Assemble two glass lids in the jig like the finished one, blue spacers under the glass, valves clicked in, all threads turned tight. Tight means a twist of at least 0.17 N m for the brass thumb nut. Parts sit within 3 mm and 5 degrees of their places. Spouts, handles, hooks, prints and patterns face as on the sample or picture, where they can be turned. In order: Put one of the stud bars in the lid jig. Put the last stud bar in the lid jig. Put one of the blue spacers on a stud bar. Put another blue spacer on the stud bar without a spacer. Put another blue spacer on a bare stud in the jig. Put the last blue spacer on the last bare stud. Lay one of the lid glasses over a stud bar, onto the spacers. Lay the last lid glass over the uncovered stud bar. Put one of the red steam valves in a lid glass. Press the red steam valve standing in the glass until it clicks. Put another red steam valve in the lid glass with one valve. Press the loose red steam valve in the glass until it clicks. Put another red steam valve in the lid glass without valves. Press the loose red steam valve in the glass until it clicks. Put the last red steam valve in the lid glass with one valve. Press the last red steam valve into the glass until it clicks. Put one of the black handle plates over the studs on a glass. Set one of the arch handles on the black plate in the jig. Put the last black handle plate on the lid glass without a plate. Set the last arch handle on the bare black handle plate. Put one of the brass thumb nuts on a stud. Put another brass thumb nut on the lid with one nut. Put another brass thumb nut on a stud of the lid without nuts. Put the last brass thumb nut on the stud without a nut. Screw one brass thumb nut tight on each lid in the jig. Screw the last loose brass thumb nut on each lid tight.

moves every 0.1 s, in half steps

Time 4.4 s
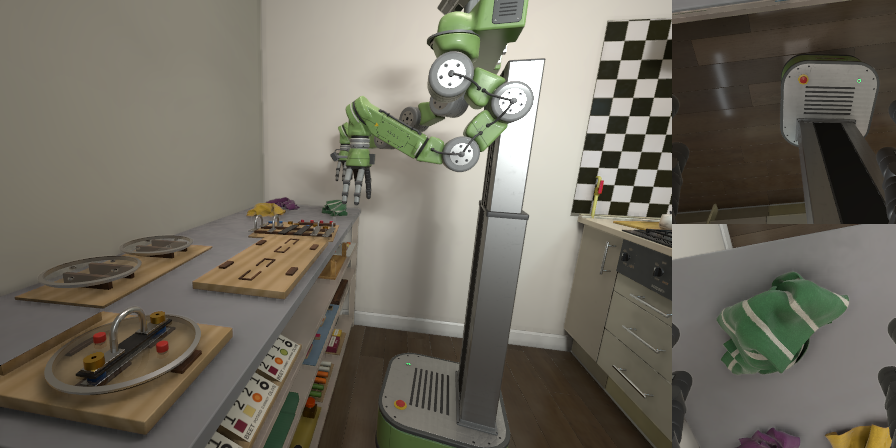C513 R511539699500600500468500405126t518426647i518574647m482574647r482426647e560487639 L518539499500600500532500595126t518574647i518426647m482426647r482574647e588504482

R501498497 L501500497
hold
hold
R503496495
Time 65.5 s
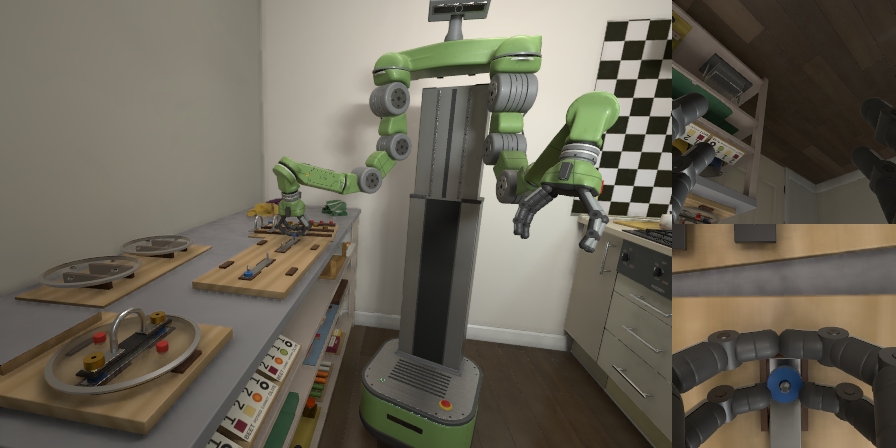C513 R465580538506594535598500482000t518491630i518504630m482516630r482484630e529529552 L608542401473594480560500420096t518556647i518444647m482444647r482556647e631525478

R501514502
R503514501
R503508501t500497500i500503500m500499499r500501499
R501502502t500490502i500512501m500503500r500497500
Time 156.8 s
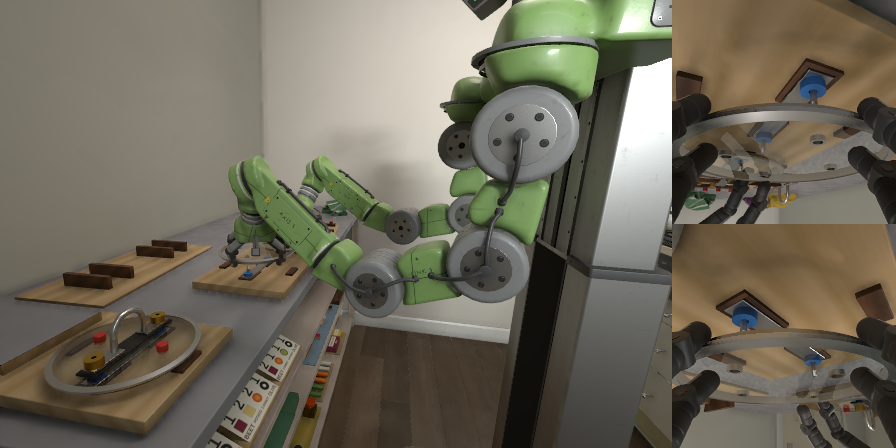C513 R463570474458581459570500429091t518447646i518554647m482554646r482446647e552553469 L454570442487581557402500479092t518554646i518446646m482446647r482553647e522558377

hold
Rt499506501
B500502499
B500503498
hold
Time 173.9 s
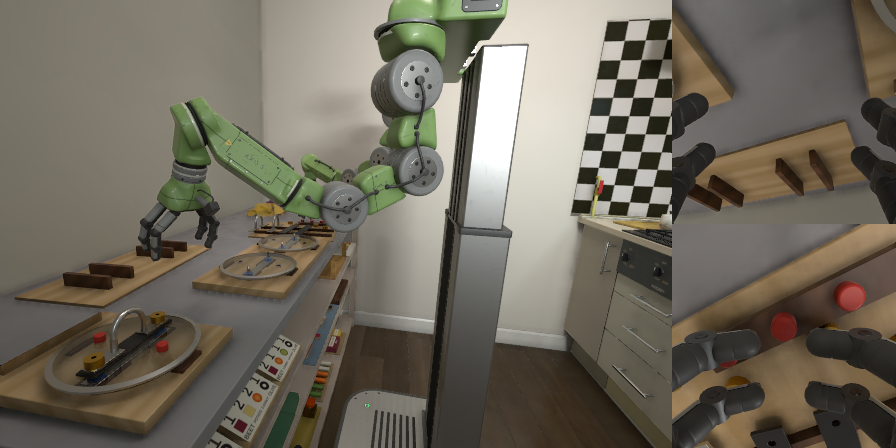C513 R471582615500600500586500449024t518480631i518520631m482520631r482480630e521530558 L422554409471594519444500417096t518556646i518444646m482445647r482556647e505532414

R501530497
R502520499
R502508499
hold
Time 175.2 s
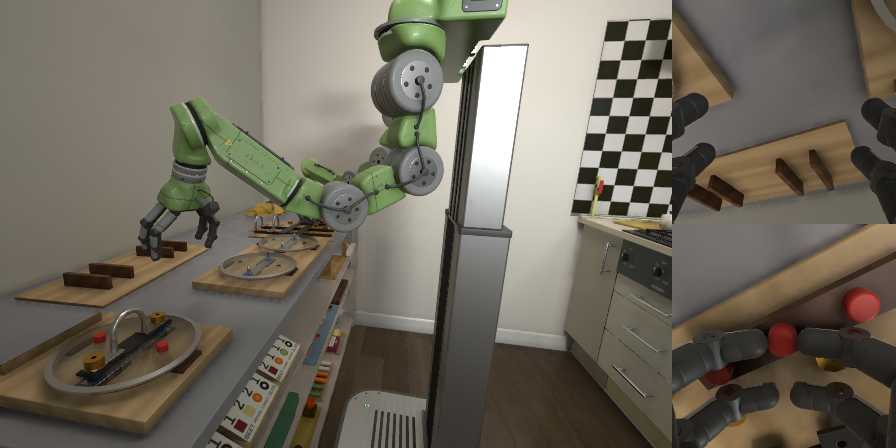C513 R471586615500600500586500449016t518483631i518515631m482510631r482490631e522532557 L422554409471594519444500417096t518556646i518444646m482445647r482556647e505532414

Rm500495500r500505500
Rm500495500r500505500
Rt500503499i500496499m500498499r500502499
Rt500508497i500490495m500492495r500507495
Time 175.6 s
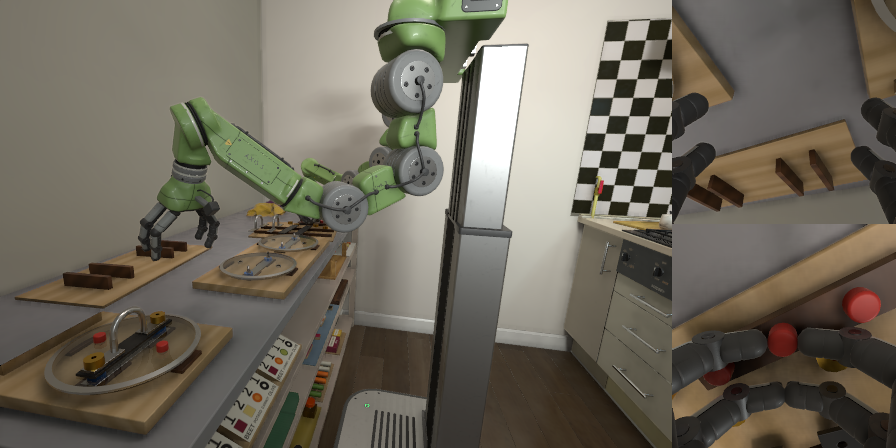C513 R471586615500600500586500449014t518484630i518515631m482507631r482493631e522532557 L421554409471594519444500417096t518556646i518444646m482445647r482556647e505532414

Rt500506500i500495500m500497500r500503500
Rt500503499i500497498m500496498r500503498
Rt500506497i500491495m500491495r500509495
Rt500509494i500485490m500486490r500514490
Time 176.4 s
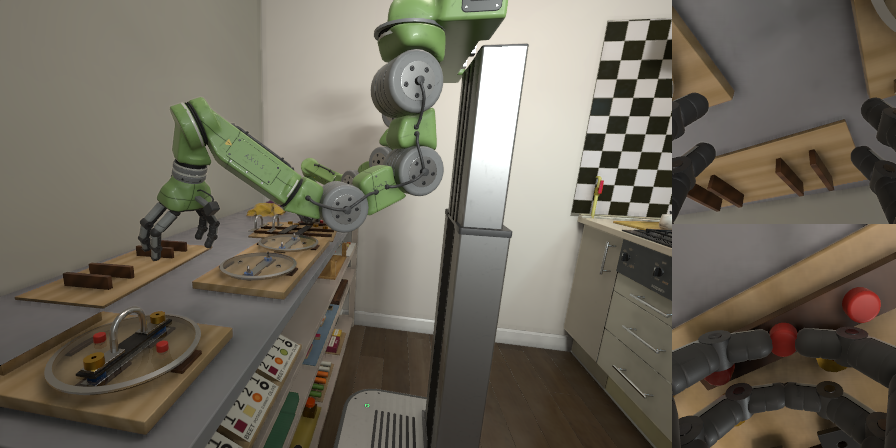C513 R471586615500600500586500449011t519487630i518514631m482505630r482495630e522532557 L422554409471594519444500417096t518556646i518444646m482445647r482556647e505532414

Rt500510494i500483490
R501496497
R501482497
R501464491500502500500
R500456468
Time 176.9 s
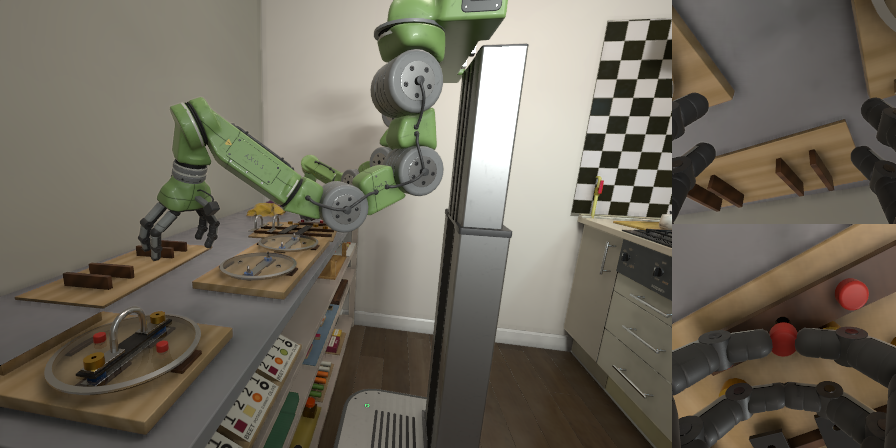C513 R471581614500600500586500448011t519487630i518514631m482505630r482495630e522531557 L421554410471594519444500417096t518556646i518444646m482445647r482556647e505532414

R499458439
R496470413499502498500
R495480396499504498500
R495488390
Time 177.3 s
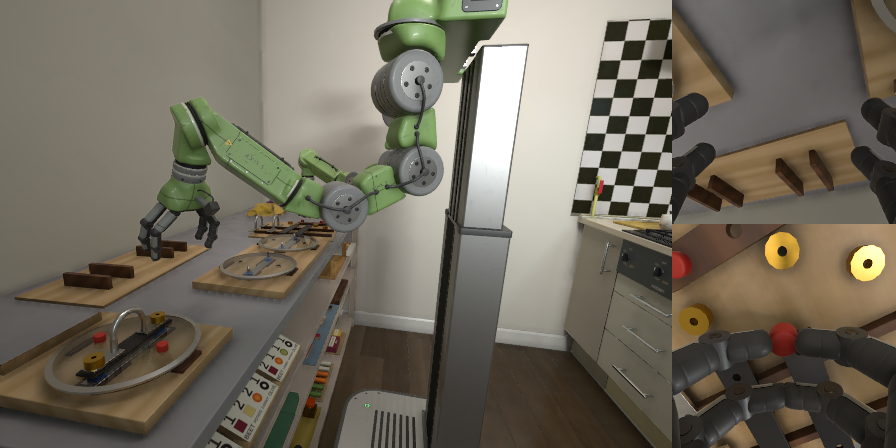C513 R470576598500600501585500447011t519487630i518514631m482505630r482495630e525533547 L422554409471594519444500417096t518556646i518444646m482445647r482556647e505532414

R495490390498504501500
R495490390
R495490390497504499500
R493490391497504499500
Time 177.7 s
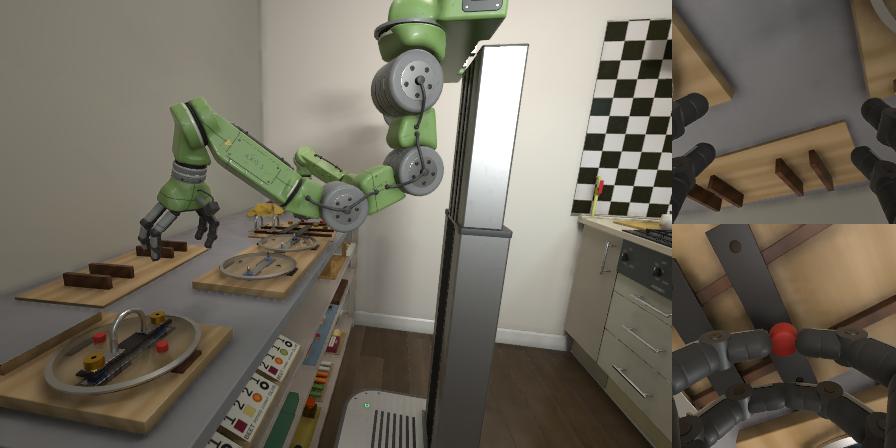C513 R469574573500600501583501445011t519487630i518514631m482505630r482495630e531534534 L422554409471594519444500417096t518556646i518444646m482445647r482556647e505532414

R492490389
R494490388497502499500e526478459 Le498502501
R495490390497504499500
R495490390498504501500
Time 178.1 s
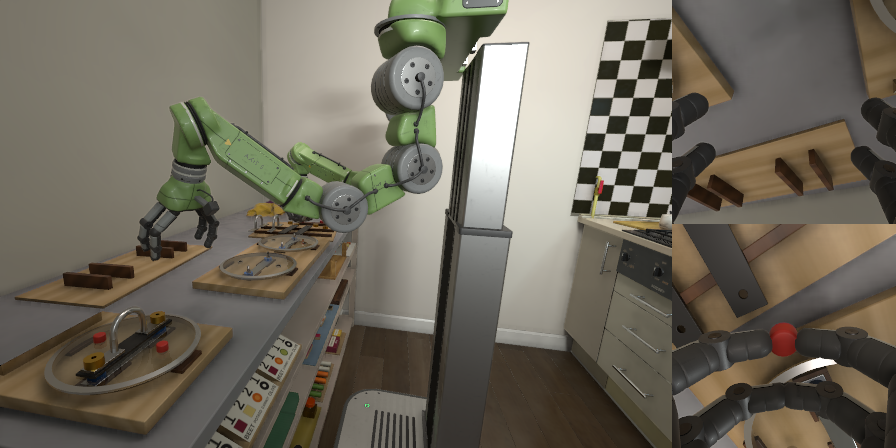C513 R467571549500600501582500443011t519487630i518514631m482505630r482495630e536530525 L421554409471594519444500417096t518556646i518444646m482445647r482556647e505532414

R495492390498504501500
R495494390
R495496390497504499500
R495498390497504499500
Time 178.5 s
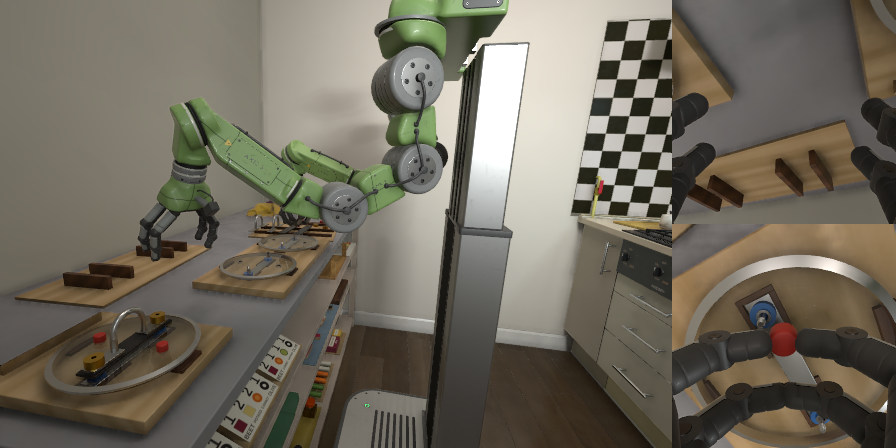C513 R466570526500600501580501441011t519487630i518514631m482505630r482495630e540528520 L421554409471594519444500417096t518556646i518444646m482445647r482556647e505532414

R493500391498504501500
R493500391498504501500
R495500390
R495502390498502501500
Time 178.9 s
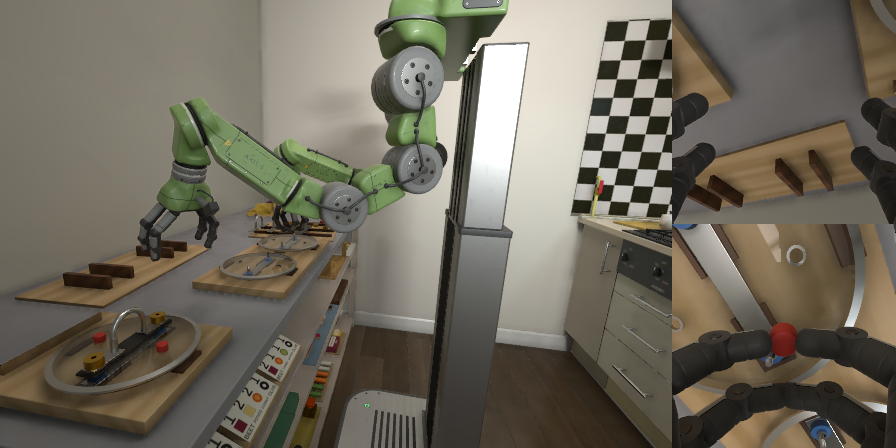C513 R464570503500600501579501439011t519487630i518514631m482505630r482495630e538526516 L421554409471594519444500417096t518556646i518444646m482445647r482556647e505532414

R495504390498504501500
R495506390
R493506393497504499500
R493506393
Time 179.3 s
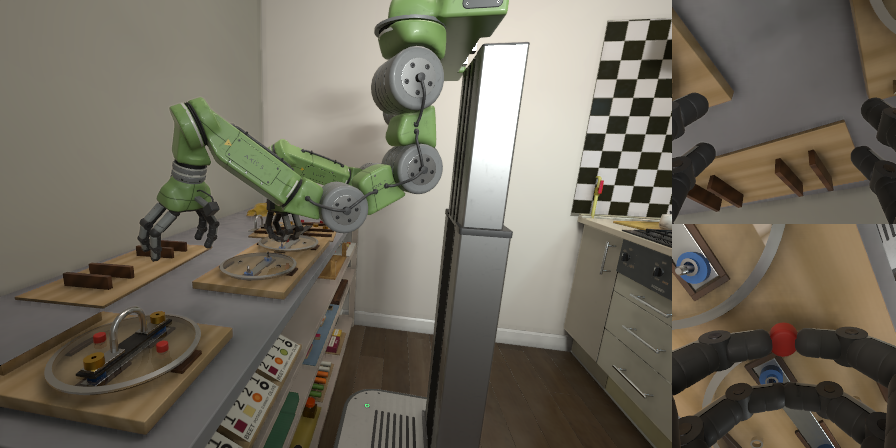C513 R463571480501600501577500437011t519487630i518514631m482505630r482495630e533524510 L421554409471594519444500417096t518556646i518444646m482445647r482556647e505532414

R493506393498504501500
R495508398
R496506408e471500459
R497506429498502501500
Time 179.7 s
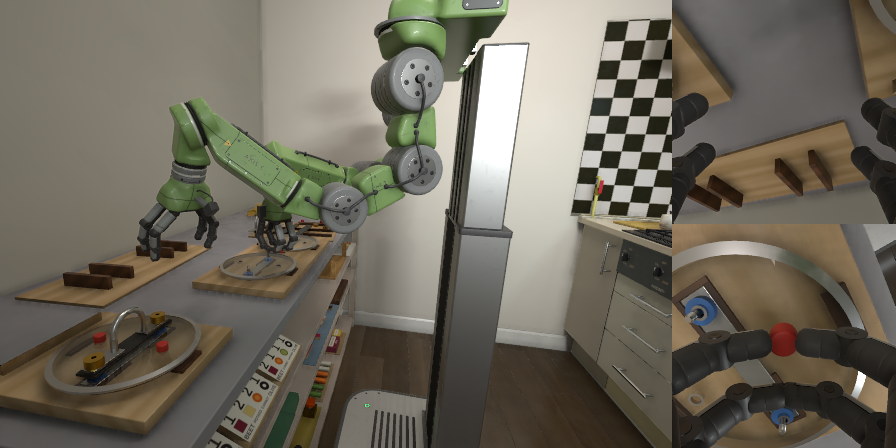C513 R461573459501600501576500435011t519487630i518514631m482505630r482495630e526522500 L421554409471594519444500417096t518556646i518444646m482445647r482556647e505532414

R499506452
R501502477
hold
hold
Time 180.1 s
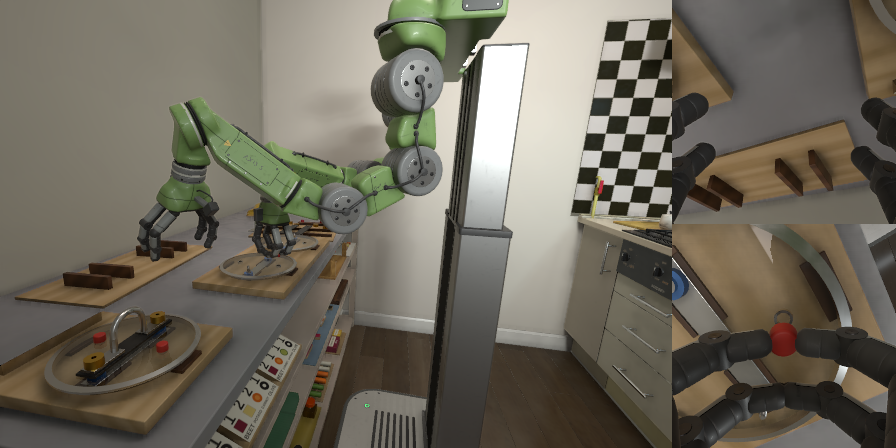C513 R461574454501600501576500435011t519487630i518514631m482505630r482495630e524522497 L421554409471594519444500417096t518556646i518444646m482445647r482556647e505532414

hold
R501500502
hold
R501504502
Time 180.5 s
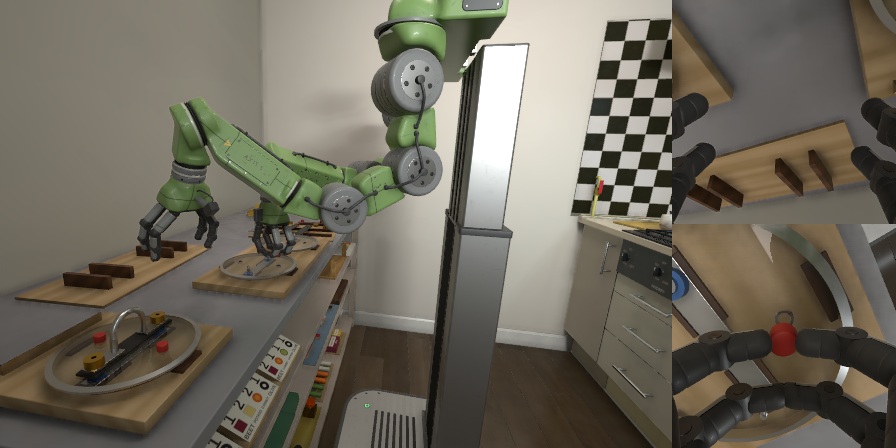C513 R461574454500600500576500435011t519487630i518514631m482505630r482495630e524522497 L421554409471594519444500417096t518556646i518444646m482445647r482556647e505532414

R503510501
R502516499499500503500
R502518499
R500518500
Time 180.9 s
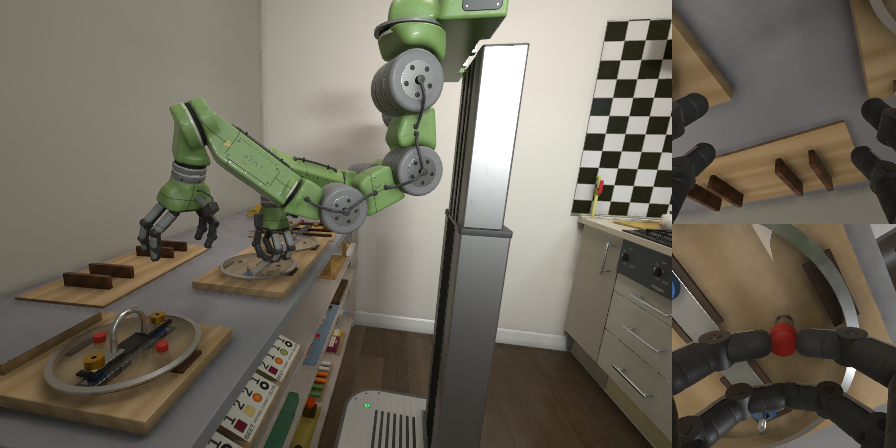C513 R461578454500600500576500435011t519487630i518514631m482505630r482495630e524524497 L421554409471594519444500417096t518556646i518444646m482445647r482556647e505532414

R501514502
R503510501
R503510501
R503510501
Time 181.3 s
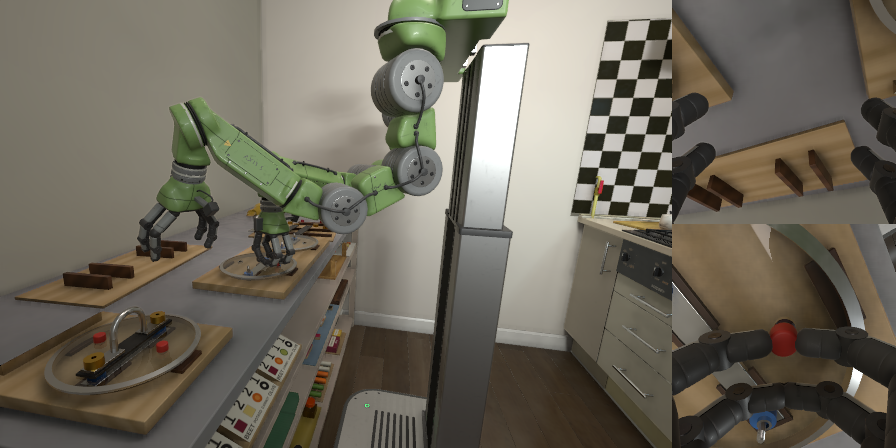C513 R461580454500600500576500435011t519487630i518514631m482505630r482495630e525525497 L421554409471594519444500417096t518556646i518444646m482445647r482556647e505532414

R503514501
R503516503
R503514503
hold
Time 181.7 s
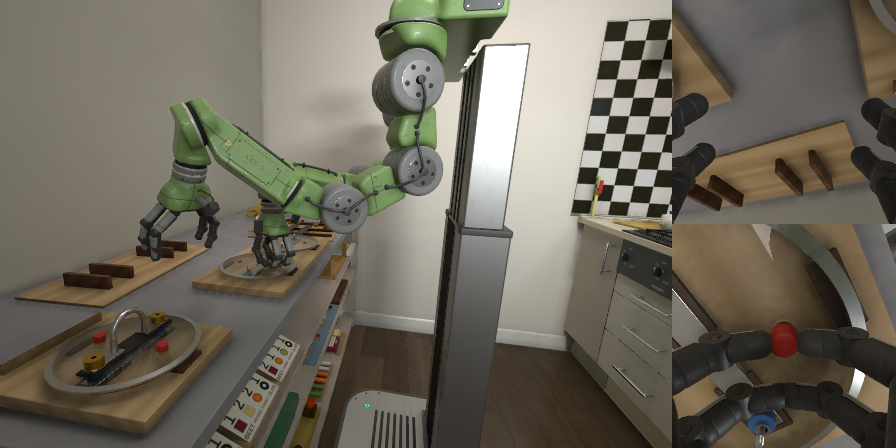C513 R461581454499600500576500435011t519487630i518514630m482505630r482495630e524525497 L422554409471594519444500417096t518556646i518444646m482445647r482556647e505532414

hold
hold
R503504503t500514492i500476484m500478483r500522484
R503500503t500513492i500477485m500480484r500520485
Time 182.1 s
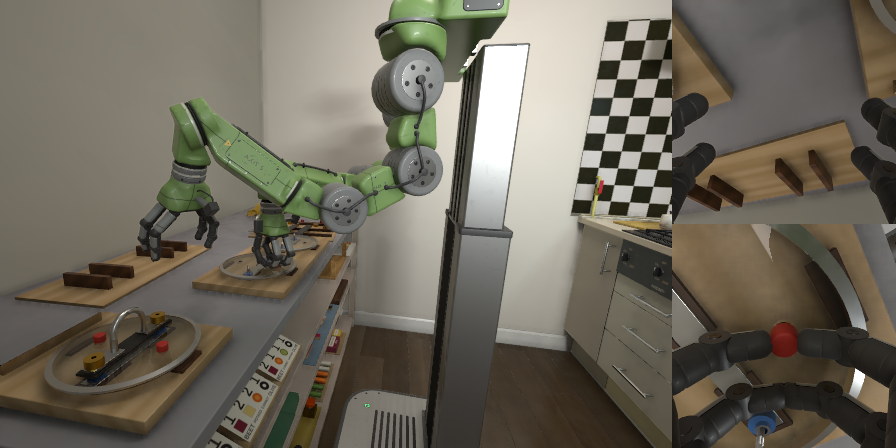C513 R461581454500600500576500435011t519487630i518514630m482505630r482495630e524525497 L421554409471594519444500417096t518556646i518444646m482445647r482556647e505532414

Rt500505498i500491496m500492496r500508496
Rt500499500i500500501m500500501r500499500
Rt500498500i500501500m500501500
Rt500498500i500502500m500502500r500498500
Rt500498499i500502499m500502499r500498499
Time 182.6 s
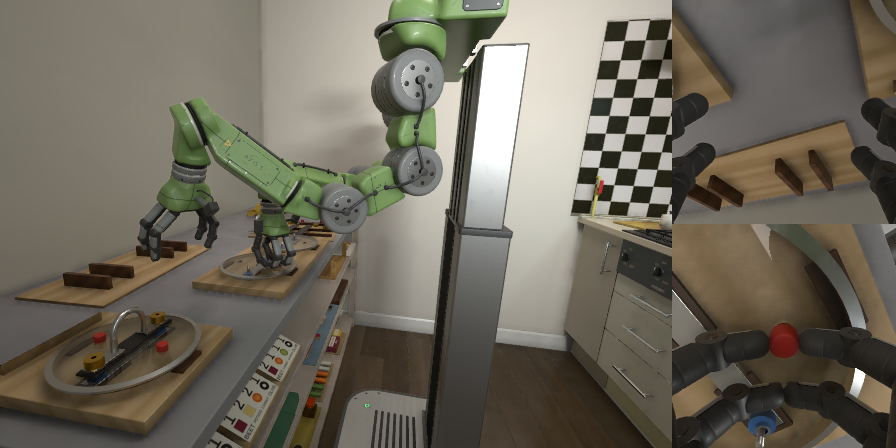C513 R461581454500600500576500435015t519485630i518516631m482507631r482493631e525526497 L421554409471594519444500417096t518556646i518444646m482445647r482556647e505532414

Rt500494500i500506500m500507500r500493500
Rt500493501i500508500m500512500r500489500
Rt500496501i500505500m500511500
Rt500500501i500501500
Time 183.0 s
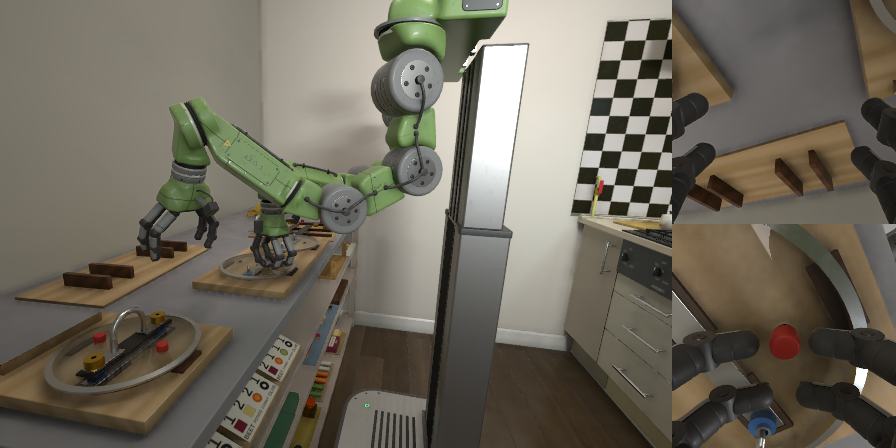C513 R461582454500600500576500435027t519479630i518522631m482516631r482484630e525526497 L421554409471594519444500417096t518556646i518444646m482445647r482556647e505532414

Ri500497500r500497500
hold
R503496501
R503486501
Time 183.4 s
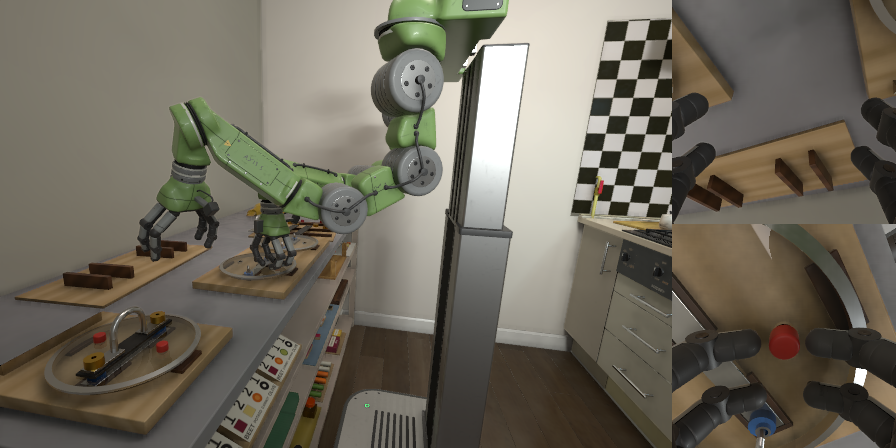C513 R461581454500600500576500435024t519480631i518520631m482519631r482481631e525526497 L421554409471594519444500417096t518556646i518444646m482445647r482556647e505532414

R503476501t500504500i500497500m500497500r500503500
R503474501t500506500i500495500m500495500r500505500
R503482501i500495500m500495500
R501490502t500503500i500495500m500495500r500505500
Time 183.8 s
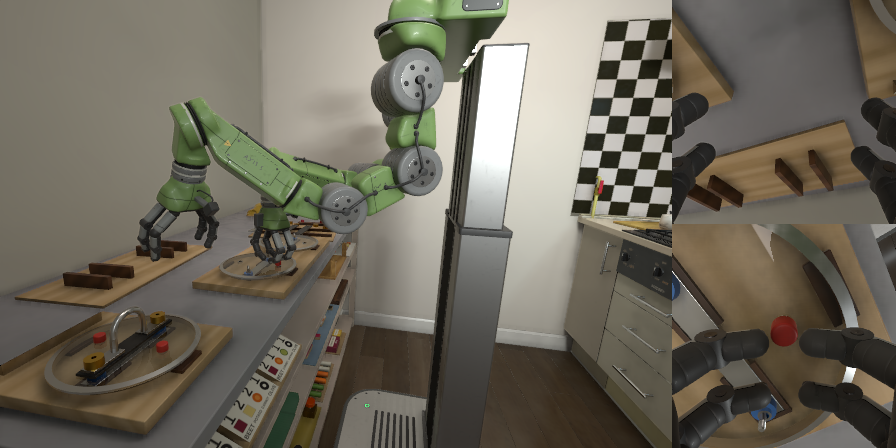C513 R461577454499600500576500435014t519485631i518516631m482516631r482484631e525524497 L421554409471594519444500417096t518556646i518444646m482445647r482556647e505532414

Rt500503500i500495500m500495500r500505500
R503500501i500495500m500495500r500505500
R503502501t500503500i500495500m500495500r500505500
R503502501t500504500i500495500m500495500r500505500
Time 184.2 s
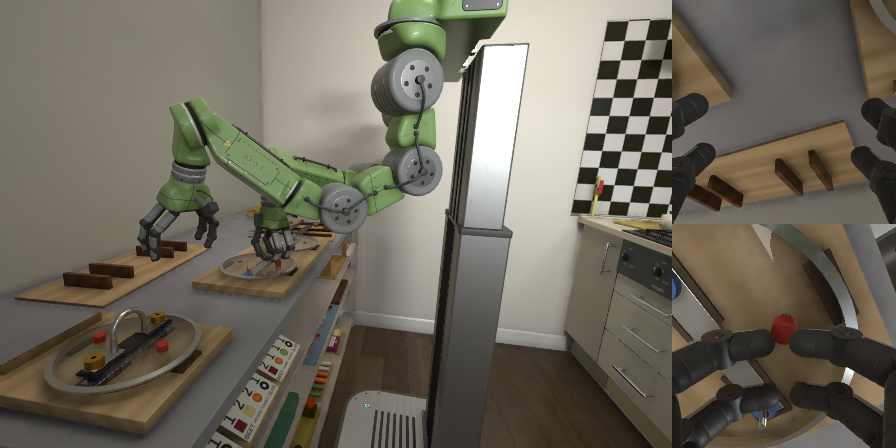C513 R461577454500600500576500435006t519488631i518510631m482510631r482490631e525524497 L421554409471594519444500417096t518556646i518444646m482445647r482556647e505532414

R503502501t500504500i500495500m500495500r500505500
R503502501t500504500i500495500m500495500r500505500
R503506501t500504500
R503512501t500501499i500497498m500496498r500504498
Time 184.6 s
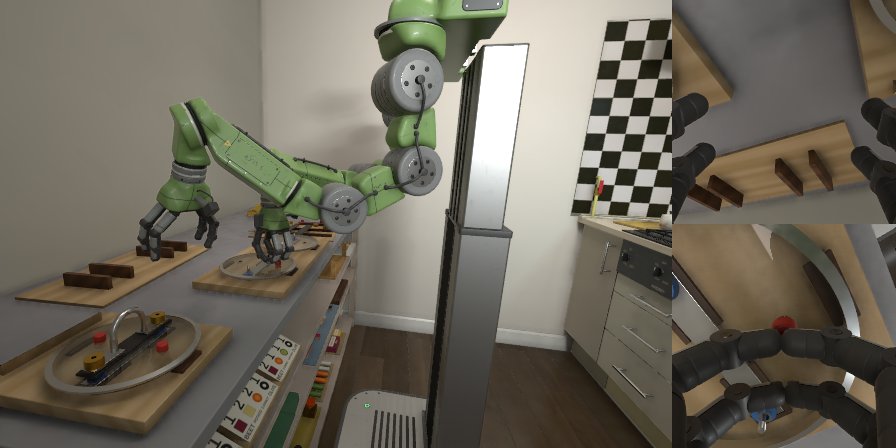C513 R461578454500600500576500435000t519492631i518506631m482507632r482494632e525524497 L421554409471594519444500417096t518556646i518444646m482445647r482556647e505532414

R503518501t500504497i500494496m500493495r500507495
R503522503t500505497i500491495m500490494r500510494
R503528503t500512493i500481488m500480486r500520486
R506534504t500518487i500474479m500472476r500528476
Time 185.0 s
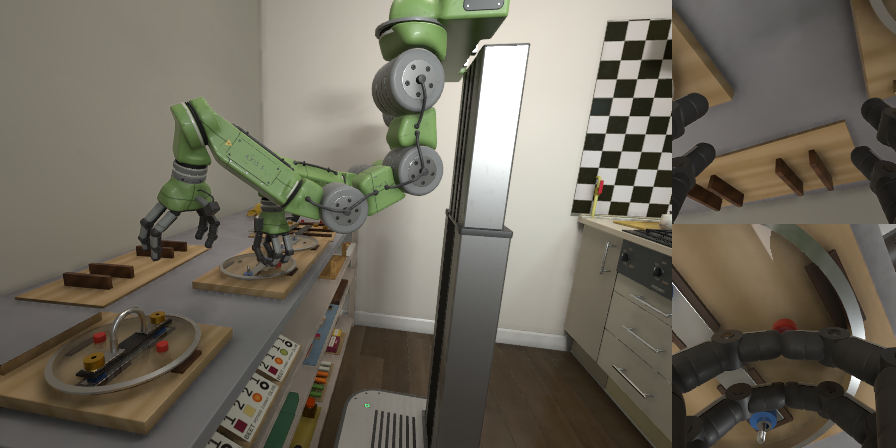C513 R461580454499600500576501435000t519494629i518505629m482506631r482494631e524525497 L422554409471594519444500417096t518556646i518444646m482445647r482556647e505532414

R506538504i500473479m500472475r500528476
R508546504i500473480
R508552504i500473481
R508552506t500517490i500473482
